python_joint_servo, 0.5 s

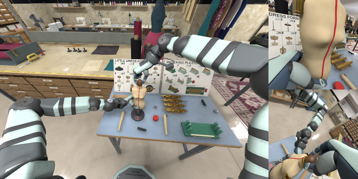R joints 140 11 41 75 -9 -67 -67, 490 7 327, 0 1 -100, -19 98 1, 9, tips 13 24 104, 15 55 105, 5 37 58, -8 35 52. L joints 97 48 65 119 5 16 -19, 490 3 142, -8 -84 -53, -100 10 -1, 55, tips 13 -9 105, 18 -78 107, 4 -74 106, -11 -74 102. Torso joints 733. Base. Head 5 44. Camera 135 8 620, 71 6 -70, 8 -100 0
right.servo_j([2.448, 0.201, 0.715, 1.315, -0.157, -1.162, -1.169])
right.gripper.move(0.009)
right.move_thumb(0.013, 0.024, 0.104)
right.move_index(0.015, 0.055, 0.105)
right.move_middle(0.005, 0.037, 0.058)
right.move_ring(-0.008, 0.035, 0.052)
left.servo_j([1.700, 0.838, 1.137, 2.070, 0.092, 0.271, -0.336])
left.gripper.move(0.055)
left.move_thumb(0.013, -0.009, 0.105)
left.move_index(0.018, -0.078, 0.107)
left.move_middle(0.004, -0.074, 0.106)
left.move_ring(-0.011, -0.074, 0.102)
torso.move(0.733)
base.move(0.000, 0.000, 0.000)
head.move(0.080, 0.773)

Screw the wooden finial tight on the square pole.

right.servo_j([2.446, 0.200, 0.714, 1.312, -0.157, -1.163, -1.169])
right.gripper.move(0.018)
right.move_thumb(0.010, 0.019, 0.104)
right.move_index(0.015, 0.062, 0.106)
right.move_ring(-0.008, 0.035, 0.051)
left.servo_j([1.699, 0.836, 1.137, 2.067, 0.091, 0.269, -0.337])
left.gripper.move(0.040)
left.move_thumb(0.012, -0.022, 0.104)
left.move_index(0.017, -0.078, 0.107)
left.move_middle(0.004, -0.067, 0.105)
left.move_ring(-0.011, -0.073, 0.102)
